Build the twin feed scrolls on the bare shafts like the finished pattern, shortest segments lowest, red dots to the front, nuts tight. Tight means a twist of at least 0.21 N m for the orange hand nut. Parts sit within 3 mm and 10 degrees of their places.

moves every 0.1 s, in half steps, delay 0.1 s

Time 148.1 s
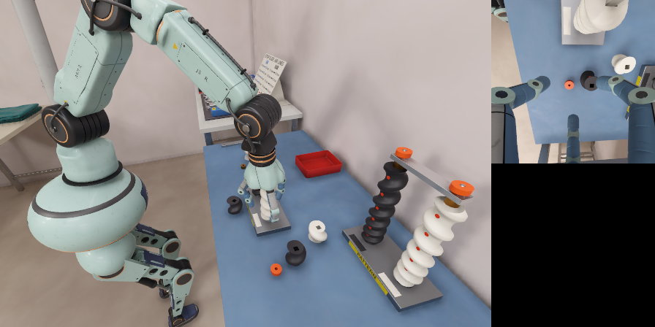C534 R508611351507600507594496465070t500457647i537521647m463522647e439497379

R594574505508536493500
R593572517509536492500
R594568526510536494500
R591560533510536497500
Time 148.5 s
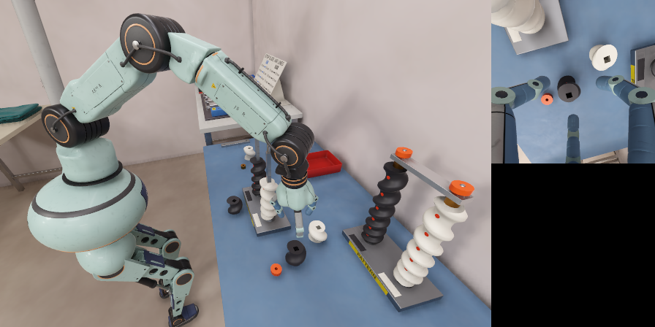C534 R528626354512599511581497441070t500457647i537521647m463522647e452517376

R585554538510532497500
R570542536508526498500
R548528527505518497500
R526516517503510498500
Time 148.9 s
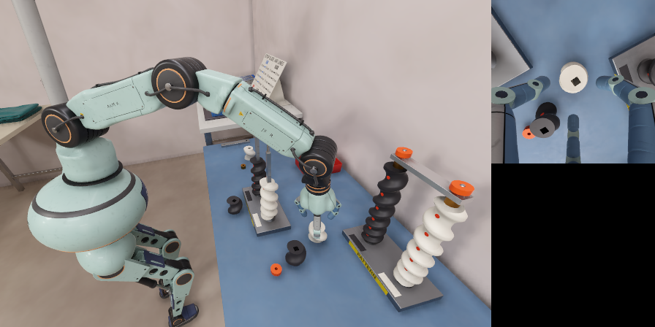C534 R542634361514598513568500427070t500457647i537521647m463522647e459534377

hold
hold
R502500499
hold
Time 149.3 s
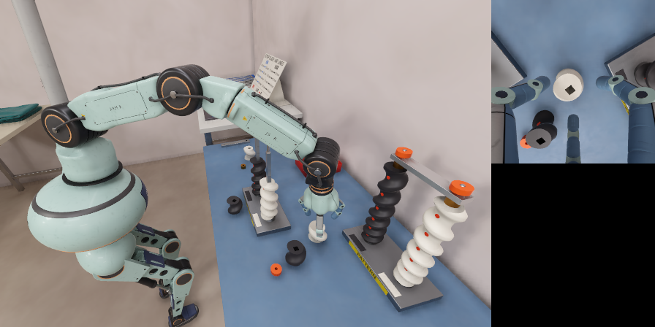C534 R544635362515598514567500426070t500457647i537521647m463522647e459535378

hold
R497510499499504498500
R496524500499506498500
R497534499500506500500
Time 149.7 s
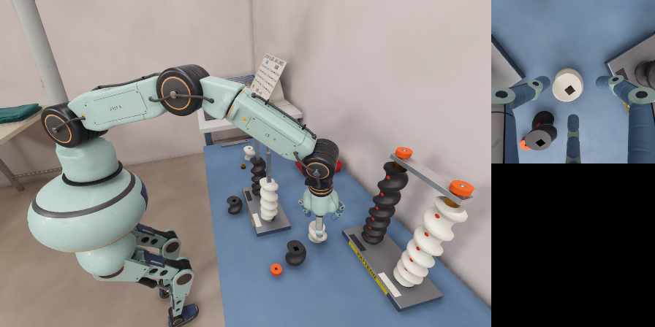C534 R543638362516598513565500424070t500457647i537521647m463522647e459536378

R499538498
R499538498
R499538498t500505500i496497500m504497500
R502532499
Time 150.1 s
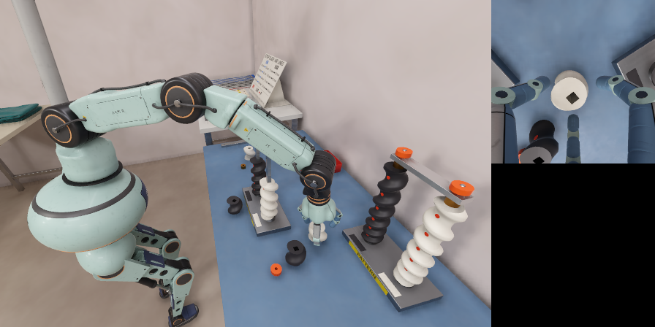C534 R543646361516598513564500423069t500458647i537521647m464521647e460542377

R502524499t500505500i496497500m504497500
Rt500505500i495498500m504497500
R500504500t500506500i495498500m505497500
R500500500t500506500i495498500
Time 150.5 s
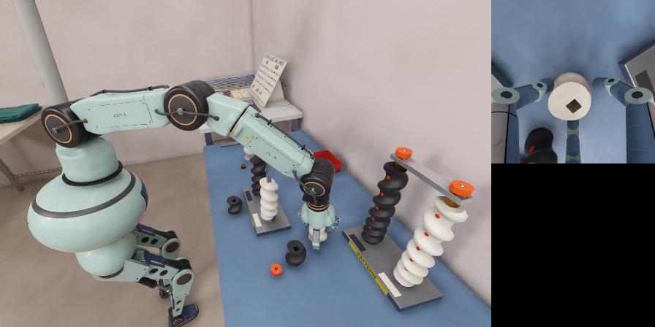C534 R543649361516598513564500423056t500465647i531518647m469518647e461544377

Rt500506500i495497500m505498500
Rt500506500i495497500m505498500
Rt500506500i495497500m505498500
Rt500506500i495497500m504497500
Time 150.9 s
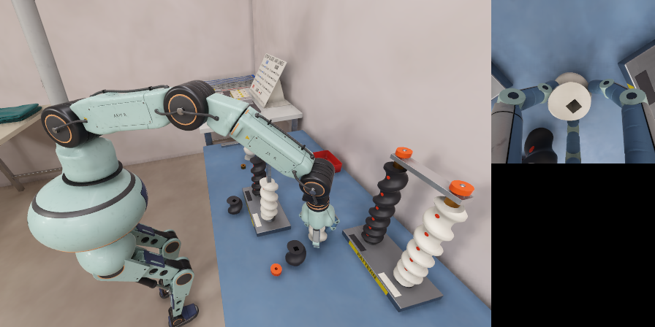C534 R543649361516598513564500423044t500472647i526515647m473516647e461544377

Rt500499500i495497500m500499500
R500502500t500504499i495497498m506496498
Rt500507497i490494496m511494496
Rt500509497
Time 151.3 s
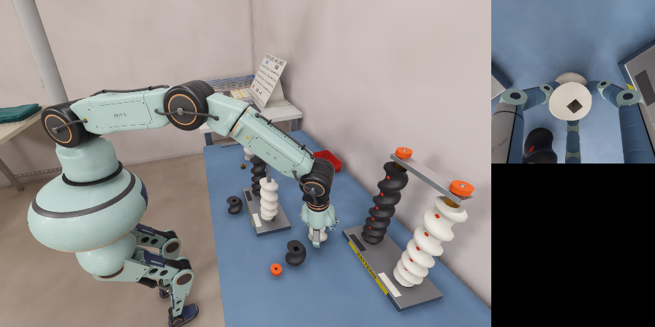C534 R543649361516598513564500423040t500474647i524514647m474515647e461544377

Ri490494496
Rm510494496
hold
R500498500
R500488500
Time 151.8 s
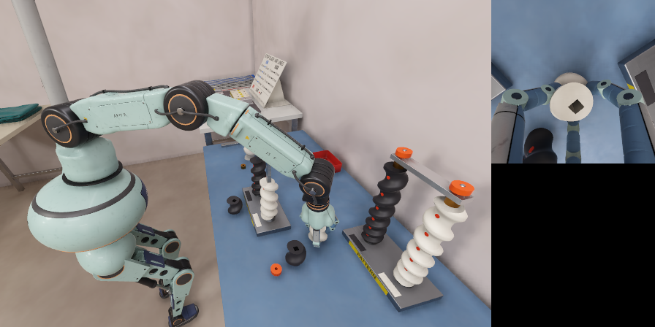C534 R543649361516598513564500423039t500475646i524514647m475515646e461544377

R500474500500498500500
R498454501500492500500i491497496
R496434500498484501500
R492412502498472501500t500507498i489496496m511494496
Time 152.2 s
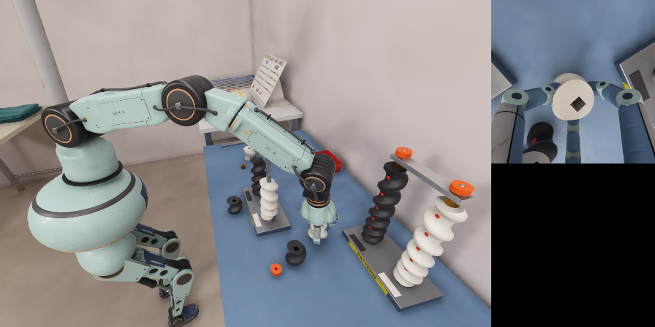C534 R543642361516598513567499426038t500475646i523513646m475514646e460537377

R486398508498462501500t500508497i488495495m513494495
R481392511497456502500t500509497i487494495m514493495
R478390513497452502500
R474386515499448503500
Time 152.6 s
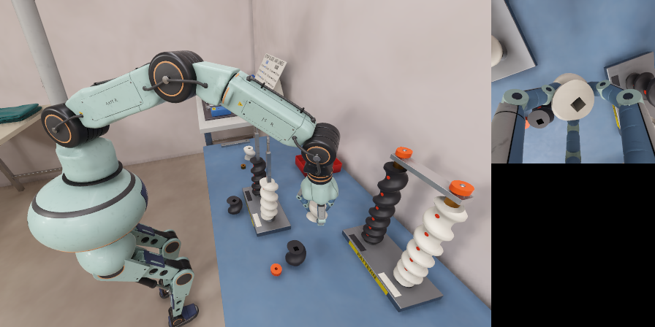C534 R540620363511598515585498448037t500476646i523513646m475515646e455522379

R471388517499448503500i487495495m514492494
R468390516501448502500
R464392518501448502500
R464392518503450501500
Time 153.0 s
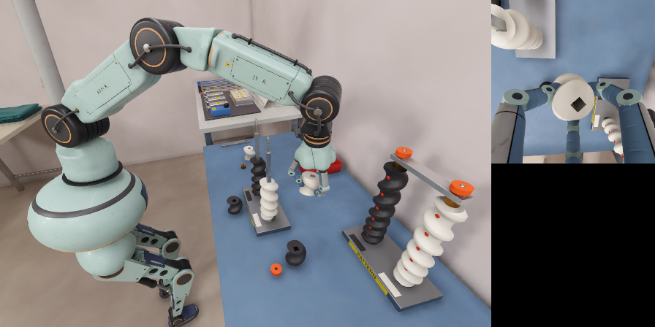C534 R533596367505598518599498485037t500476646i522513646m475514646e449509382

R464394521503450501500
R460392523503448501500
R458398523504448500500
R456410524505450501500
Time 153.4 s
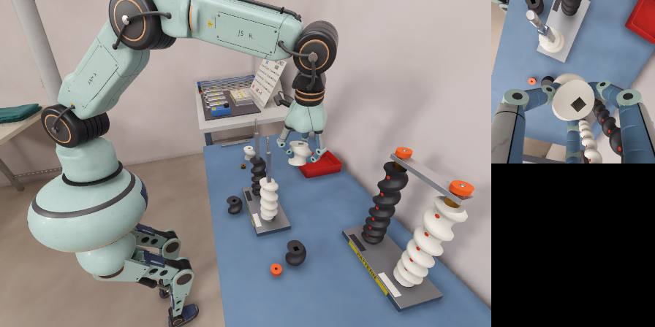C534 R525573372499598520597497523037t500476646i522513646m475514646e441498385

R456430524505456501500
R464454521504464500500
R474478515504474500500m515493495
R486492508503486501500
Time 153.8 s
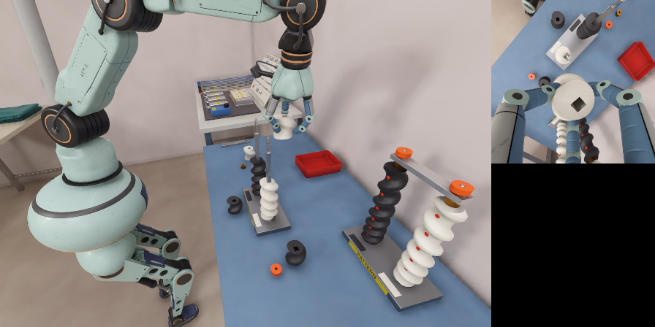C534 R516560376494597521586495550037t500476646i522513646m475514646e436491387

hold
hold
R491502505504498502500
R483504510508498502500
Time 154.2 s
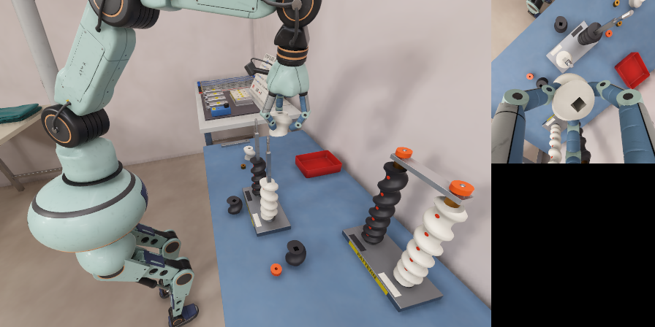C534 R515559377492597522584494554037t500476646i523513646m475515646e435491387

R474508515511498503500
R469510518511498503500
R474514515511498503500
R483516510508498502500
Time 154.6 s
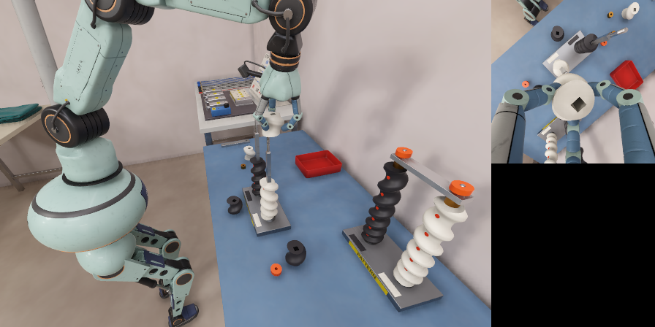C534 R509561381490595529583492555037t500476646i523513646m475515646e432488388

R493520504i486496495m515493494
R498524501
R500534500
R500542500
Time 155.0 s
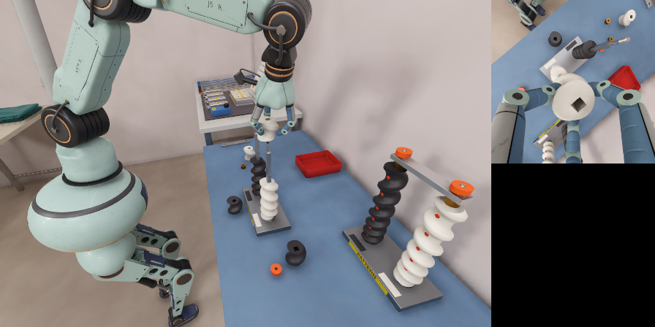C534 R508566382489594532583491555037t500476646i522514646m475515646e433489388

R500546500
R500544500
R500538500
R501534502
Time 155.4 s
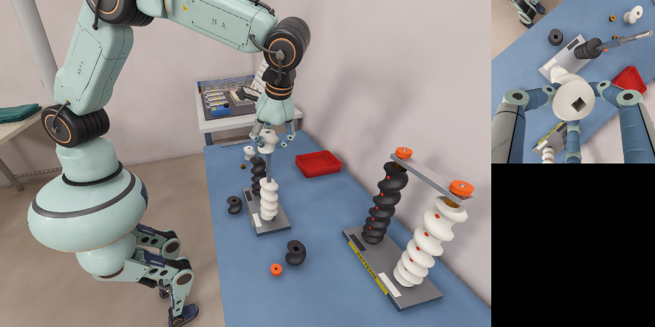C534 R508576382489594532583491555037t500476646i522514646m475515646e435491387

R502528503
R504526502t500505498i490496496m512495496
R505522504t500502499i496499499m504498499
R507520505t500499500i501501500m499501500
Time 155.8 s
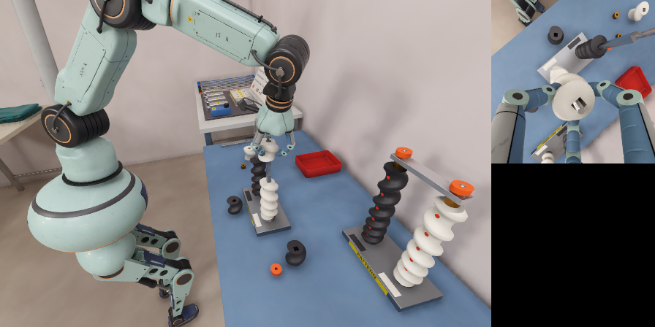C534 R508583382489594532583491555037t500476646i523513646m475515646e437493387

R509518507t500498500i502503500m497502500
R509520507t500497500i504504500m495504500
R506518506500500496500t500490499i510505500m490506500
R503514505499502491500t500489499m494504500
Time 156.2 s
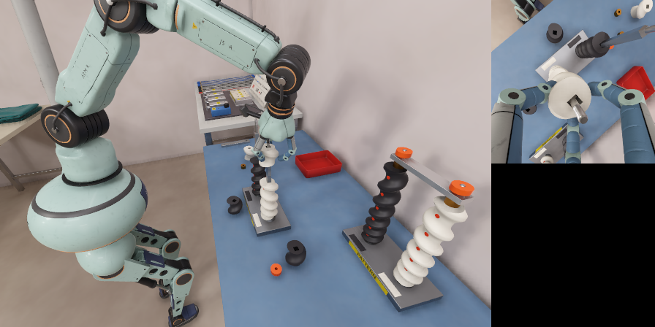C534 R509587383489594532583491555047t500468647i525516646m472516646e438494387

R500506504502504483500t500490499m496502500
R498502501501506474500
R495498499501508469500
R492496498501508467500
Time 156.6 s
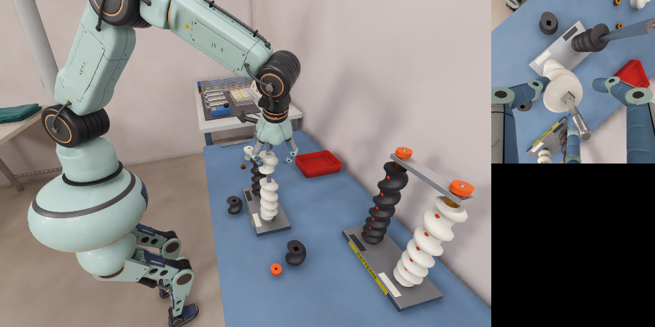C534 R510588383505595532583478552064t500457646i533519646m467519647e432487389

R492496498500508465500t500502500
R492496498500508465500t500503500
R492498498501506467500t500504500
R492502498501506469500t500505500
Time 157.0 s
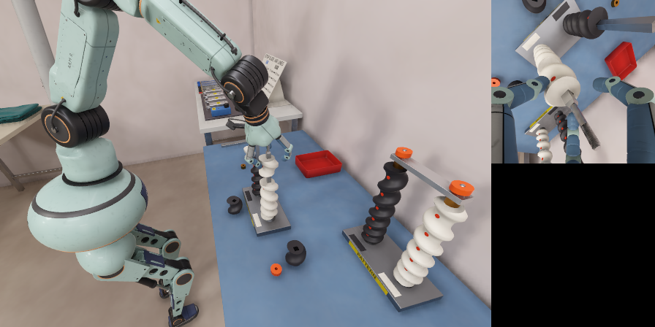C534 R509587383531590532577457547064t500457646i533519646m467519647e422480390

R495516499499506475500t500505500
R495532499501506481500t500505500
R497542499501504490500
R500540500500500496500t500504500
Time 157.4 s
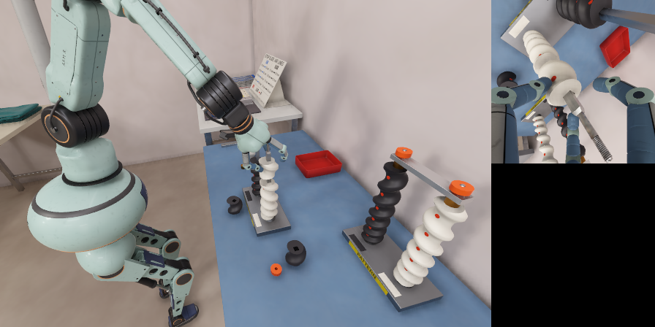C534 R508592382547583530571445544062t500461646i533519646m467519647e421479390

R501530502
R501518502
R500508500t500503500
hold
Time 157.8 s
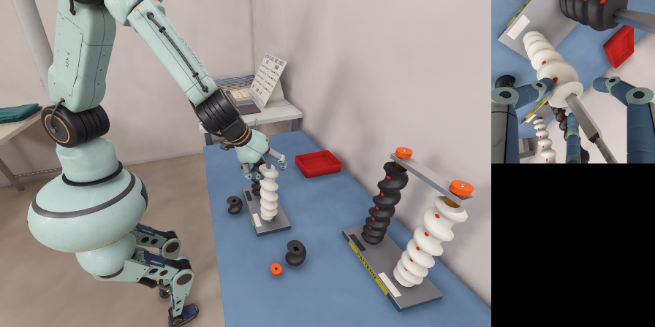C534 R508597382547583530570444544060t500463647i533519646m467519647e424481389

Rt500501500
hold
Rt500494500i504503500m496502500
R497498499t500492500i505503500m495503500
R496496498
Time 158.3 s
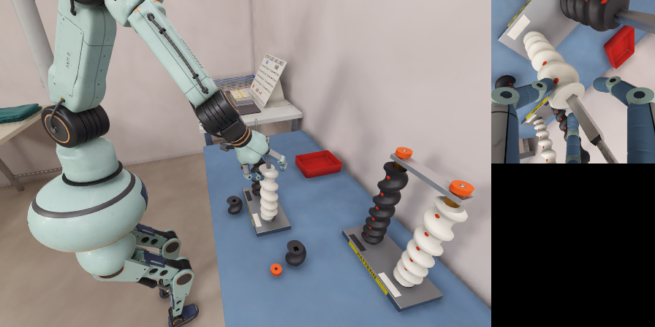C534 R508597382547583530570444544066t500459647i536521646m464521647e424481389

R493496495
R493498495t500499500
R494498497
R494496497
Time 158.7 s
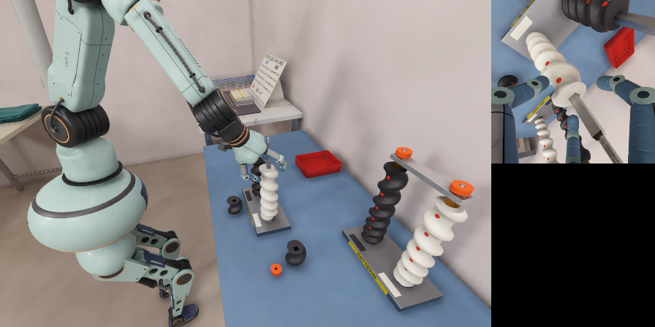C534 R506597381547583530570444544072t500456647i538522646m462522647e423480389

hold
hold
hold
R491486493
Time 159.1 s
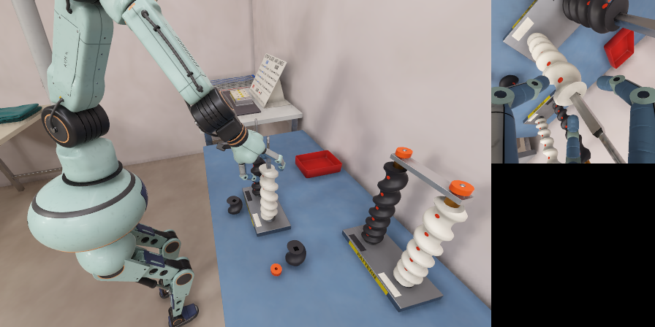C534 R506596381547583530570444544072t500456647i538522646m462522647e422480389

R481470488
R471452482
R465440479
R459434478499502503500
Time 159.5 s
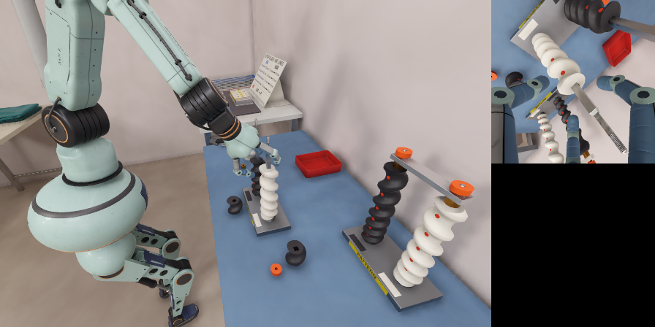C534 R500587377548583530570444544072t500456647i538522646m462522647e414475390

R454438481499504505500t500501500i499499500m501499500
R450460490494508510500t500505499i494497499m506497499
R449490504491510517500t500501500i499500500m501499500
R453530523489514520500
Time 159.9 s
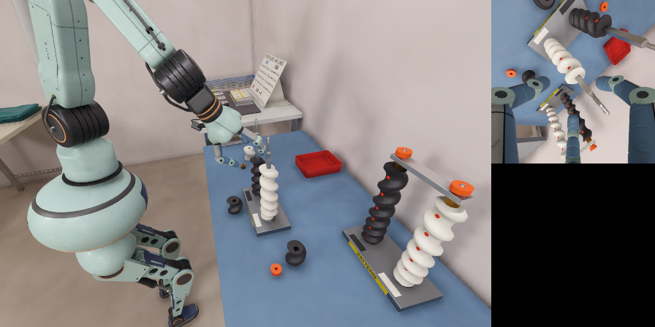C534 R489578375543587524576450542066t500459646i535520646m465520646e402470395

R459562538485518522500
R468584544484520523500
R476594546484520523500m499501500
R481596546484520523500
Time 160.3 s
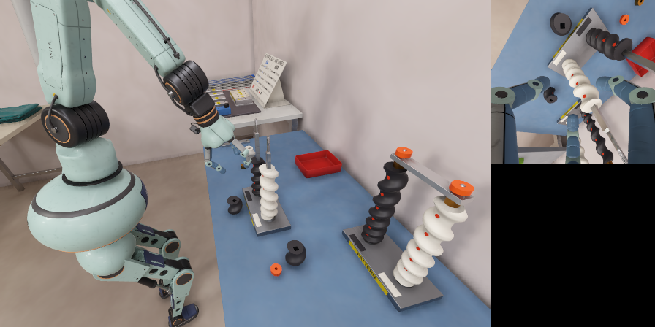C534 R482595384530595509589469535069t500457647i537522646m463521646e407471398

R484598544483522522500
R488600542482522520500
R489600541481522518500
R492596537481522518500
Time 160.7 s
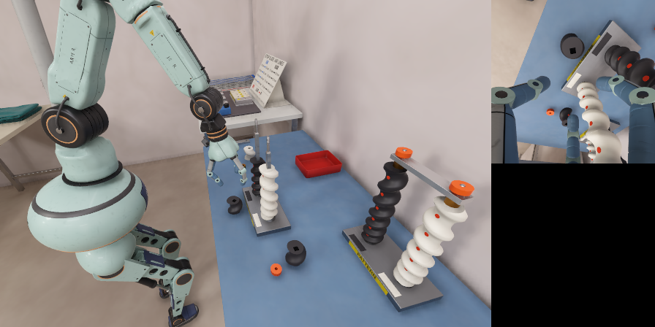C534 R478618393514599492597488523070t500457647i537522646m463522646e424481404

R495588531483520515500
R496572521485516511500
R496552514488512507500
R499528505
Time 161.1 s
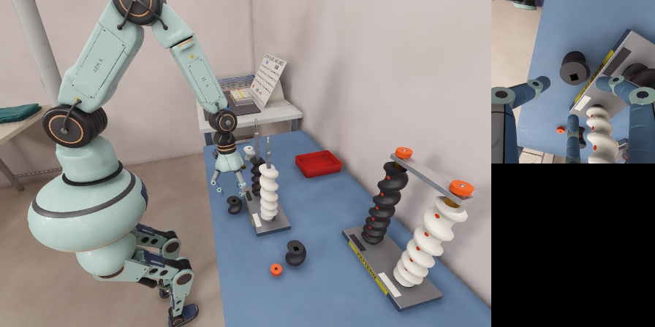C534 R477634398503598480599499511070t500457647i537522646m463522646e437493411

hold
R499500498500500500500
hold
R500502500
R500510500500502500500
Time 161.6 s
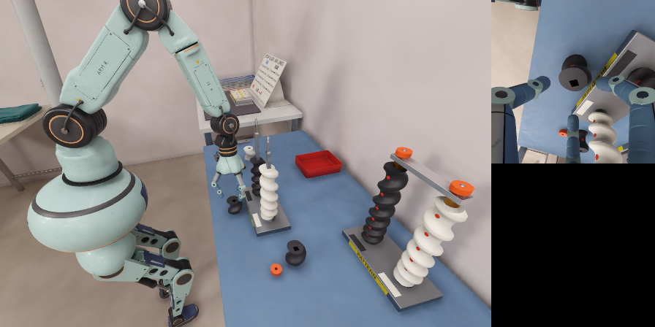C534 R477635398502598479599500511070t500457647i537522646m463522646e438494411

R499520498
R501528497500502500500
R502534499
R503536501500502500500
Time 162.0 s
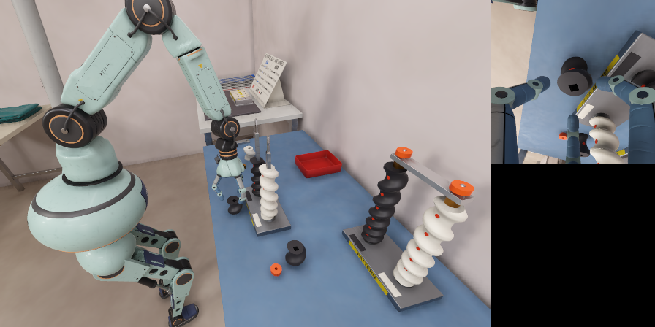C534 R477640398502598479600500509070t500457647i537522646m463522646e442498412

R501534502t500505500i496497500m504498500
R500528500
R500520500t500505500m504498500
R501510502t500505500i496498500m504497500
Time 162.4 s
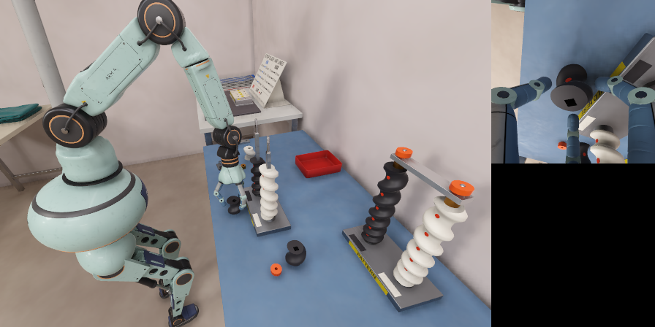C534 R477647398502598479600500508063t500461647i534520646m465520647e445503412

Rt500505500i496498500m504497500
R500500500t500505500m504497500
Rt500505500i497498500m504498500
Rt500505500i497498500m504498500
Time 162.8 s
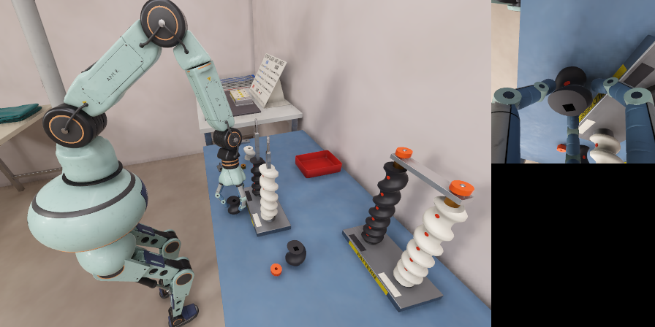C534 R477648398502598479600500509053t500467647i530518646m470517646e445504412

Rt500505500i497498500m504498500
Rt500505500i497498500m504498500
Rt500505500i497498501m504498500
R500502500t500505500i497498501m504498500
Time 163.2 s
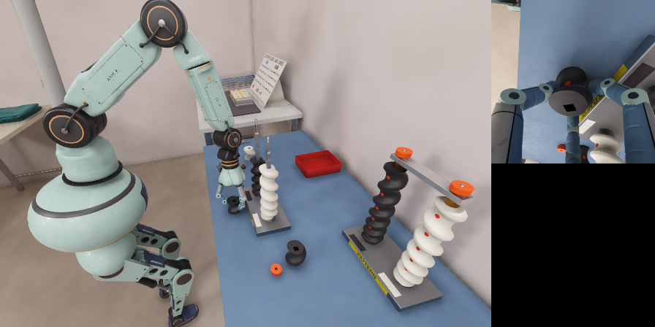C534 R477648398502598479600500509043t500473647i527516646m474515647e445504412

Rt500499500i499500500m499500500
Rt500504498i495497498m505497498
Rt500508497i490494496m511493496
Rt500510496i489494495m513493495
